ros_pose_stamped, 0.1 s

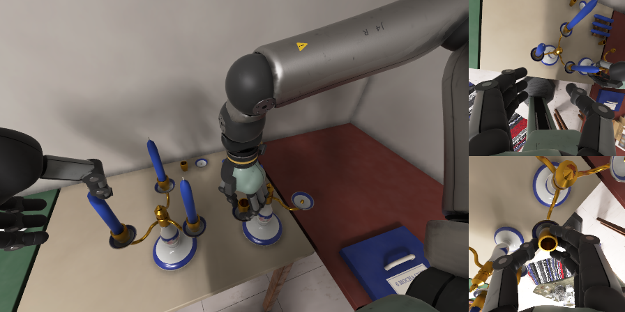R 397 -144 213, -3 -2 -100, -75 -66 4, 23, tips 0 -20 145, 23 13 145, 0 22 147, -23 11 144. L 351 121 402, 32 -13 -94, 9 -98 17, 64, tips 0 42 145, 23 -40 147, 0 -40 147, -23 -40 147. Base. Camera 133 -28 620, 71 -26 -66, -34 -94 0
right_pose: {position: {x: 0.3971, y: -0.1442, z: 0.2130}, orientation: {x: 0.911, y: -0.412, z: -0.009, w: 0.015}}
right_gripper: {position: 0.0235}
right_thumb: {thumb_x: 0.0000, thumb_y: -0.0196, thumb_z: 0.1447}
right_index: {index_x: 0.0230, index_y: 0.0134, index_z: 0.1452}
right_middle: {middle_x: 0.0000, middle_y: 0.0216, middle_z: 0.1472}
right_ring: {ring_x: -0.0230, ring_y: 0.0110, ring_z: 0.1444}
left_pose: {position: {x: 0.3505, y: 0.1210, z: 0.4018}, orientation: {x: 0.983, y: 0.060, z: 0.158, w: 0.076}}
left_gripper: {position: 0.0644}
left_thumb: {thumb_x: 0.0000, thumb_y: 0.0417, thumb_z: 0.1450}
left_index: {index_x: 0.0230, index_y: -0.0399, index_z: 0.1466}
left_middle: {middle_x: 0.0000, middle_y: -0.0404, middle_z: 0.1469}
left_ring: {ring_x: -0.0230, ring_y: -0.0398, ring_z: 0.1468}
base: {forward: 0.0000, left: 0.0000, turn_left: 0.000}

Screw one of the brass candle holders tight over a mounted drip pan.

right_pose: {position: {x: 0.4001, y: -0.1444, z: 0.2123}, orientation: {x: 0.784, y: -0.620, z: -0.012, w: 0.013}}
right_gripper: {position: 0.0090}
right_thumb: {thumb_x: 0.0000, thumb_y: -0.0087, thumb_z: 0.1398}
right_index: {index_x: 0.0230, index_y: 0.0097, index_z: 0.1439}
right_middle: {middle_x: 0.0000, middle_y: 0.0065, middle_z: 0.1423}
right_ring: {ring_x: -0.0230, ring_y: 0.0115, ring_z: 0.1441}
left_pose: {position: {x: 0.3508, y: 0.1210, z: 0.4016}, orientation: {x: 0.983, y: 0.060, z: 0.157, w: 0.076}}
left_gripper: {position: 0.0645}
left_thumb: {thumb_x: 0.0000, thumb_y: 0.0416, thumb_z: 0.1450}
left_index: {index_x: 0.0230, index_y: -0.0402, index_z: 0.1467}
left_middle: {middle_x: 0.0000, middle_y: -0.0407, middle_z: 0.1469}
left_ring: {ring_x: -0.0230, ring_y: -0.0393, ring_z: 0.1469}
base: {forward: 0.0001, left: 0.0002, turn_left: 0.000}
